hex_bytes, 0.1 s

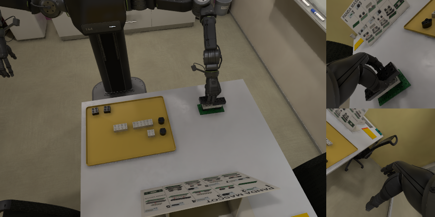R -595 651 670, 0 100 0, 20 0 -98, 81, tips 13 -10 103, 18 89 104, 3 90 105, -11 90 102, -24 88 86. L 226 870 679, 0 100 1, -17 -1 99, 27, tips 13 -19 104, 20 -58 105, 6 -58 105, -8 -36 47, -18 -35 43. Base. Camera 1709, 1 81 58, 100 -1 0

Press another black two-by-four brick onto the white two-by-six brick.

8008008008008008000008008008008008008008008008008008008008008008007F17FC821800800800D9D800800800800800800800800800800800800800800800800800800
